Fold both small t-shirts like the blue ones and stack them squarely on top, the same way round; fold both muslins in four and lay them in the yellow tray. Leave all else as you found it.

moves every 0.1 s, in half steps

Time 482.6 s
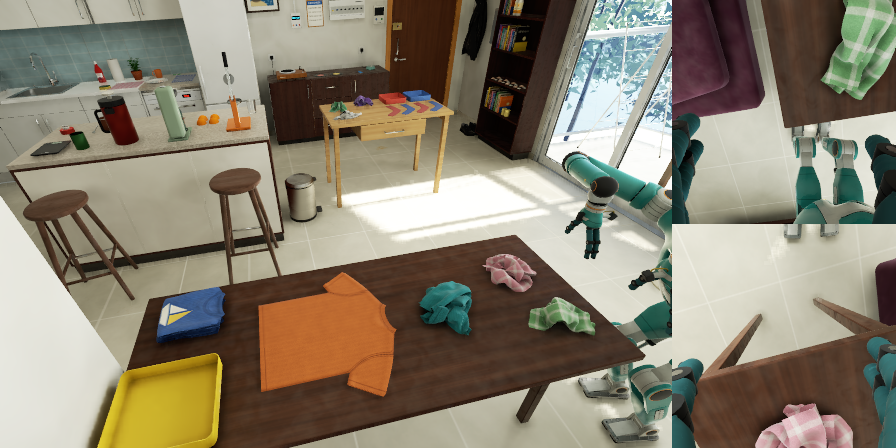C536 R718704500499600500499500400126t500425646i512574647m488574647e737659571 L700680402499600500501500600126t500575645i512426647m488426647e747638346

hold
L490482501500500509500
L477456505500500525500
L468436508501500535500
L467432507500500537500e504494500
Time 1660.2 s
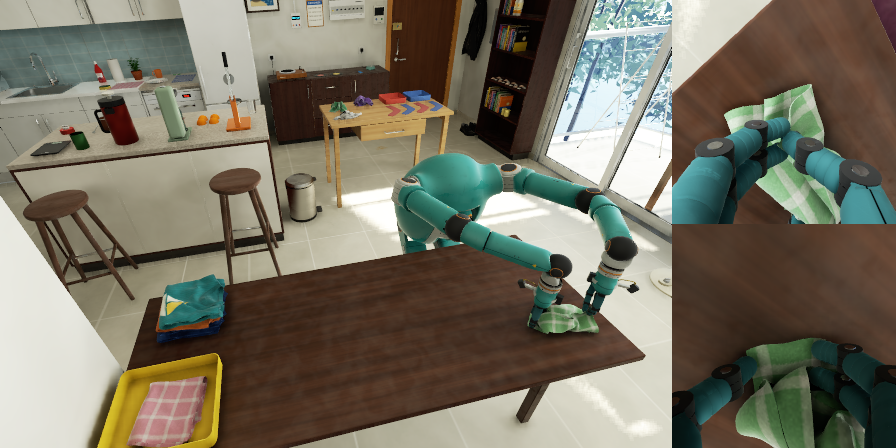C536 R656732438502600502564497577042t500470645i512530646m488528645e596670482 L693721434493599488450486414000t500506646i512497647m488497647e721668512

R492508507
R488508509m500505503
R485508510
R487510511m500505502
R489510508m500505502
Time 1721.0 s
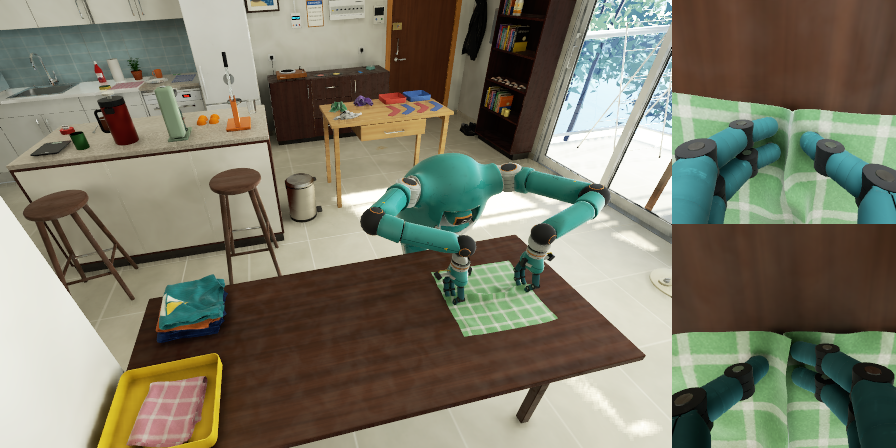C536 R595732464500600501481499598016t500480646i512513646m488513646e525663487 L662732475500600500519501402015t500521646i512488646m488491647e725666515

Rt500505500i500496500m500496500 Lt500495500i500504500m500505500
Rt500505500i500496500m500496500 Lt500495500i500504500m500505500
Rt500505500i500496501m500496501 Lt500494500i500504500m500505500
Rt500506499i500496500m500496500 Li500504500m500505500
Rt500506499i500495500m500495500 Lt500494500i500504501m500505500
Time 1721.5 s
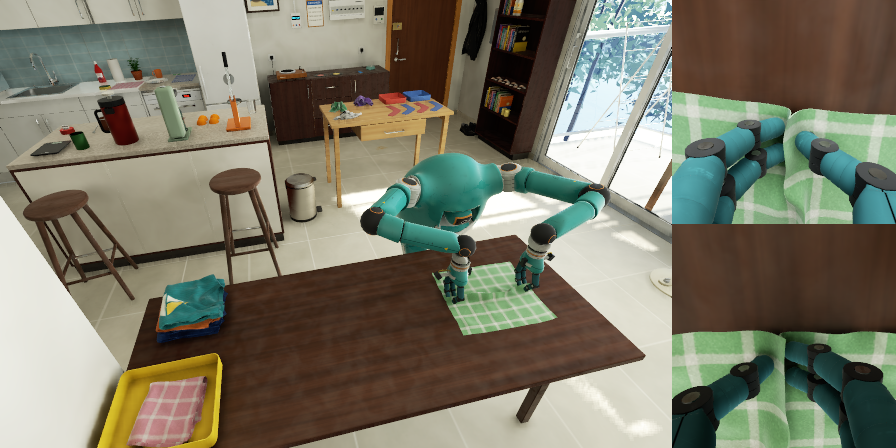C536 R595732464500600501481499598007t500483646i512508647m488508647e525663487 L662732475500600500519500402005t500517646i512493646m488497647e725665515

Rt500506500i500495500m500495500 L503510504t500493499i500505500
Ri500495500m500495500 Lt500493499i500505500
Rt500506500i500495500m500495500 Lt500493499i500505500
Rt500507499m500495499 Lt500493500i500504500
Rt500507499i500497500
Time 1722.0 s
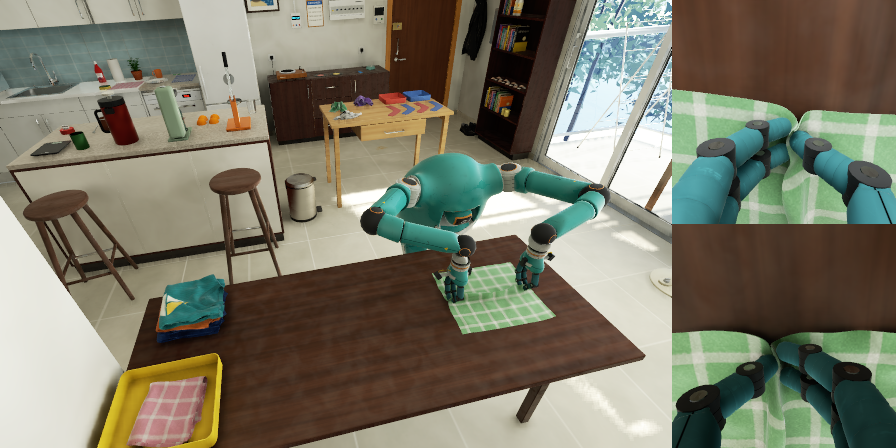C536 R595732464500600501481500598000t500487647i512502647m488503647e525663487 L662732475500600501519501402000t500513647i512497647m488499647e725665515

Rt500508499 Lt500497498i500502499
Rt500504498i500498499 Lt500492497i500506498m500505498
Rt500509496i500494497m500493497 Lt500488495i500509496m500508496
Rt500513494i500491496m500490496 Lt500485494i500511495m500509495
Rt500515493i500490495m500489495
Rt500514494 Lt500486494
Ri500491496
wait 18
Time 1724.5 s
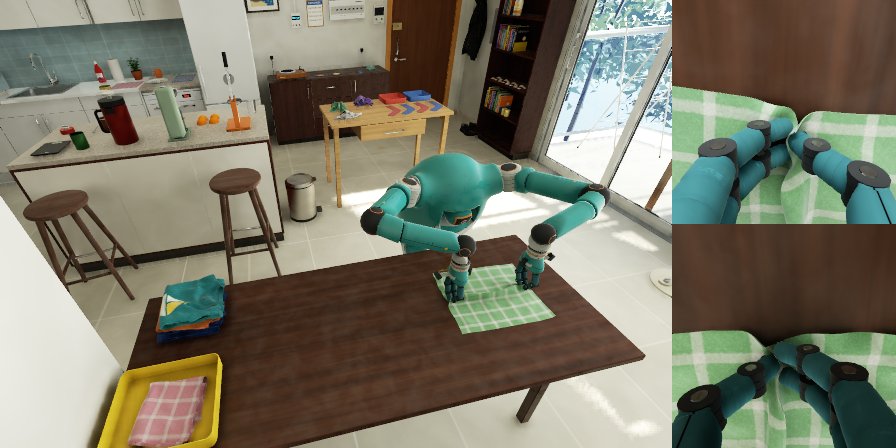C536 R595732464500600501481499598000t500488646i512500647m488502647e525663487 L662732475500600501519501402000t500512646i512499647m488500647e725665515

R499492502 L501494503500500500500
R499474502499500502500 L502476505498500499500
R499460497496500500500 L501460503496500498500
R500456500494500499500 L501456503496500500500
R500458500 L499458502496500500500
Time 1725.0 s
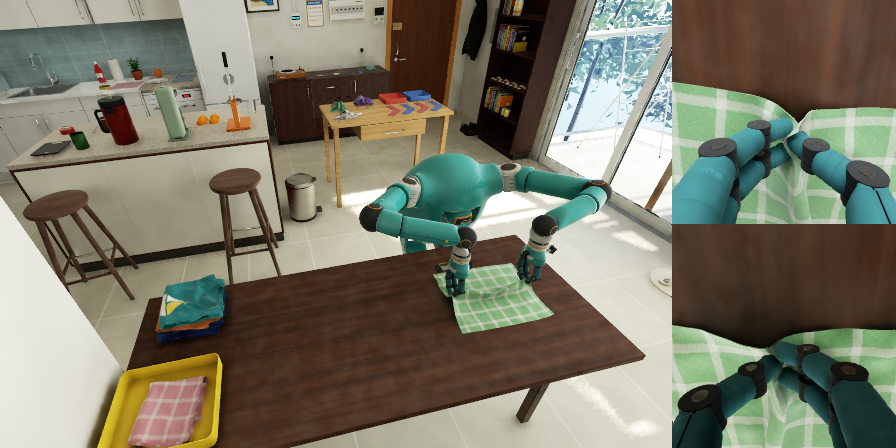C536 R595723464500600498481502598000t500489646i512501647m488501647e524661488 L662724476500600498519498402000t500511646i512499647m488500647e726662517

R498462499498500499500 L499462502496500498500
R499476497498500499500 L500476500498500499500
hold
R502500501
hold
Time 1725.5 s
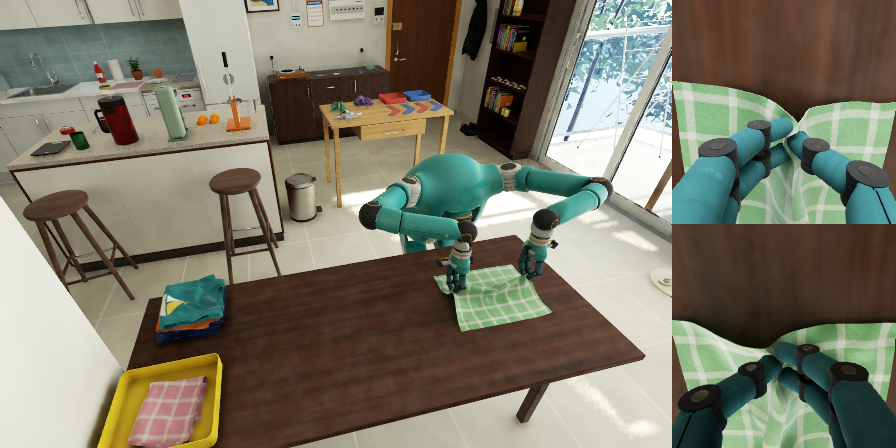C536 R595719464501600497481503598000t500489646i512501647m488501647e523659489 L662720476501600497519497402000t500511646i512499647m488500647e726659517

hold
hold
R499474497498498499500e499484506 L502474501498500499500
R499448493496498500500e500474509 L502446501496498500500e501470510
R499434493494498499500e500474509 L504434502496498500500e499462513
R499436493496498500500e498478508 L504436502494498499500
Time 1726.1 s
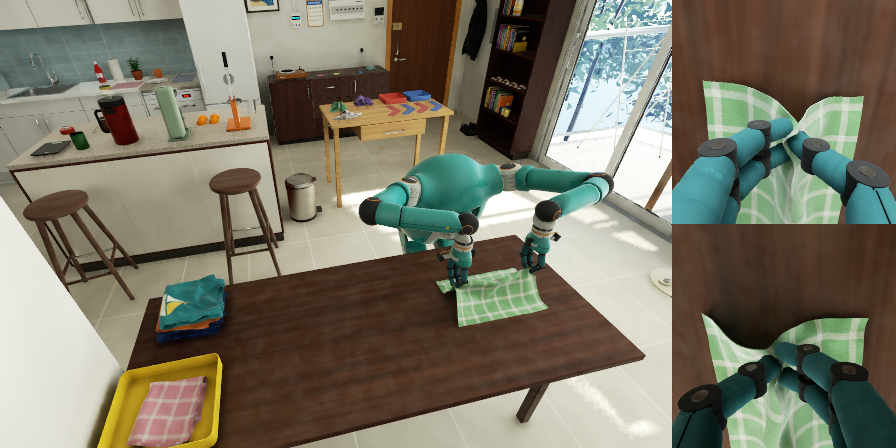C536 R595710463501600494480506598000t500489646i512501647m488501647e523654490 L663711476501600494520494402000t500511646i512499647m488500647e726654519

R498444492494498499500e501480507 L502444496494498499500
R499450493492500498500e498482508 L501450494492500498500
R499452493492500498500e498482508 L503454495492500498500
R499452493491500500500 L503452495492500498500
R501452494491500500500 L501452494492500498500
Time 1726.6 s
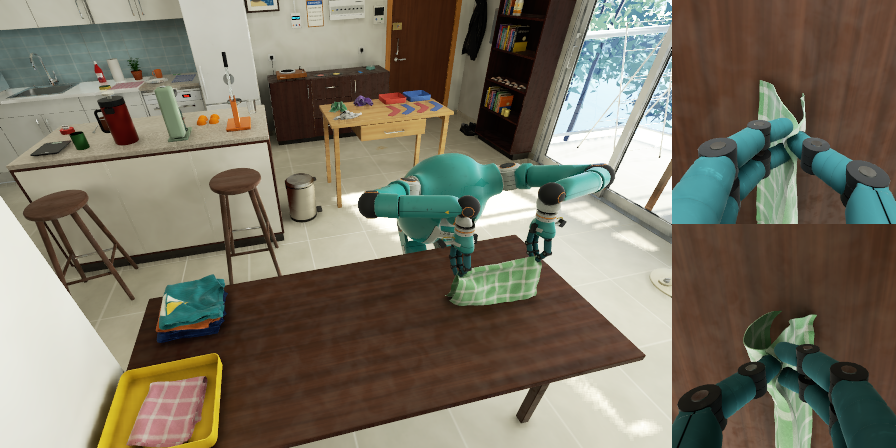C536 R594696461503599487479513597000t500489646i512501647m488501647e523649492 L664697475503599487520487403000t500511646i512499647m488500647e726648522

R501456494492500498500 L502456492492500498500
R500472496494500499500 L502474496494500499500
hold
L500500500
hold
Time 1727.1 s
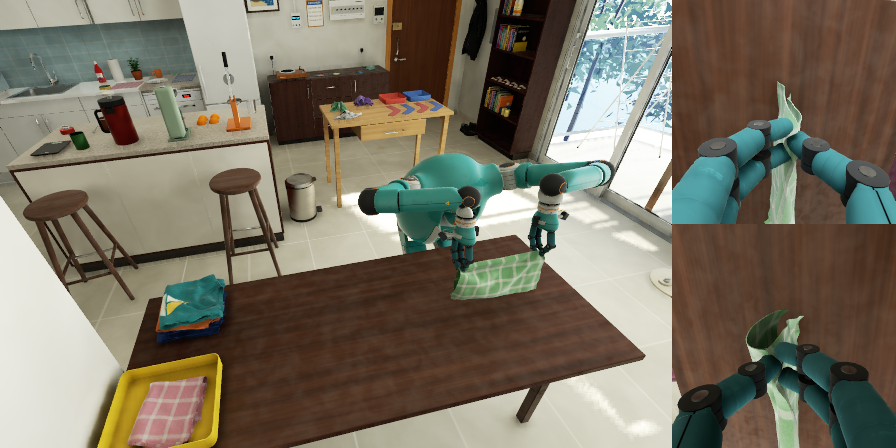C536 R594690460503598483480518596000t500489646i512501647m488501647e523647493 L664691474503598483520483404000t500511646i512499647m488500647e725645523

hold
hold
hold
hold
hold
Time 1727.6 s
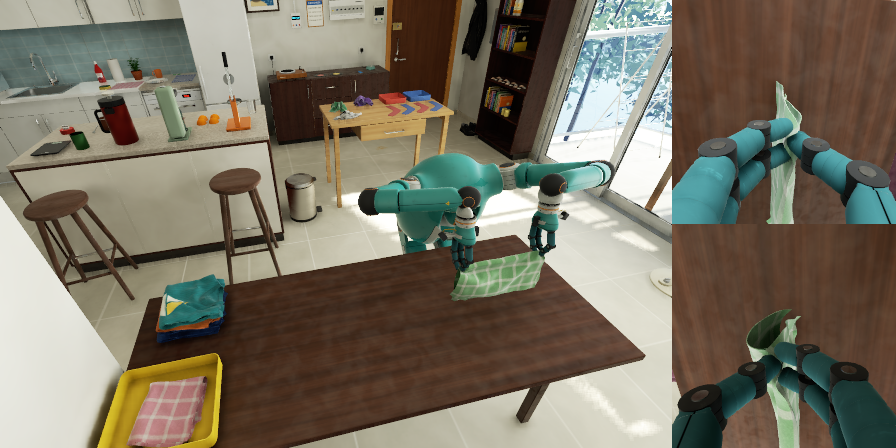C536 R594690460503598483480518596000t500489646i512501647m488501647e523648493 L664691474503598483520483404000t500511646i512499647m488500647e725645523

hold
hold
hold
hold
hold
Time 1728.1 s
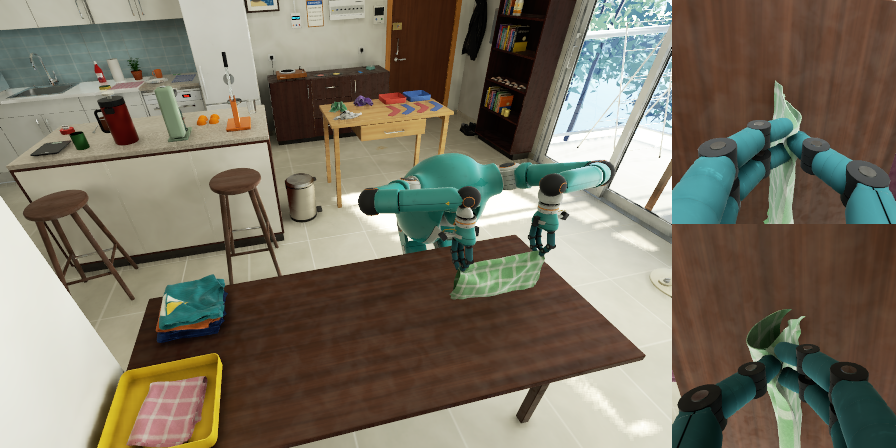C536 R594690460503598483480517596000t500489646i512501647m488501647e523648493 L664691474503598483520483404000t500511646i512499647m488500647e725645523

hold
hold
hold
hold
hold
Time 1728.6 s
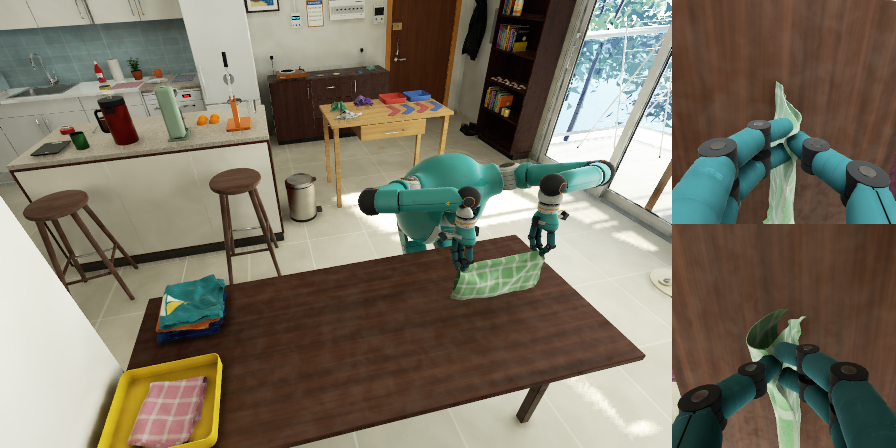C536 R594690460503598483480517596000t500489646i512501647m488501647e523648493 L664691474503598483520483404000t500511646i512499647m488500647e725645523

hold
hold
hold
R494500527504500500500 L494500527504500500500
R491498554509500500500 L489498553506500501500
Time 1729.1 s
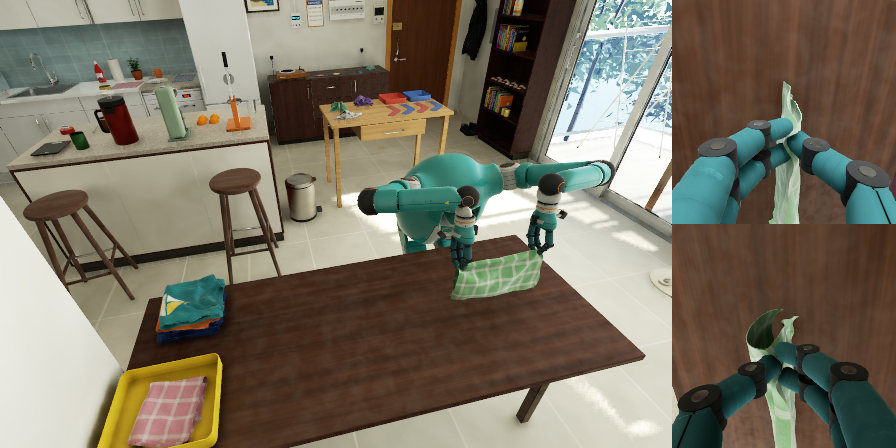C536 R594690464503599485479515597000t500489646i512501647m488501647e522648493 L663691478503599485520485403000t500511646i512499647m488500647e726645523

R488496567509500500500 L487496566508500502500
R487496566509500500500e480492519 L487496566511500501500
R488498564510500503500e481492517 L488498564511500501500
R488498564510500503500e485494515 L486498563511500501500
R488498564511500501500e487492516 L485498565510500503500
